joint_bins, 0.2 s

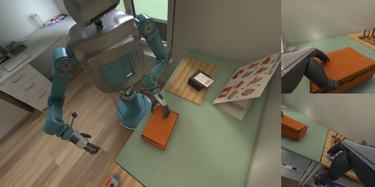R joints 1 42 12 120 60 -74 0, 423 -321 932, 1 22 -97, 95 30 8, 83, tips 15 -2 125, 21 96 126, 4 96 125. L joints 9 24 -43 124 -17 -73 96, 431 95 864, 34 -47 -81, -83 -56 -3, 74, tips 12 -4 124, 21 -91 126, 5 -96 125. Torso joints 333. Base. Camera 723 -53 1638, -53 13 -84, 44 88 -15

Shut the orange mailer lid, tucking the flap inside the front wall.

128 128 128 128 128 128 128 220 128 128 128 128 128 128 128 128 128 130 129 134 127 147 127 128 183 129 128 129 128 128 128 127 126 129 128 128 128 128
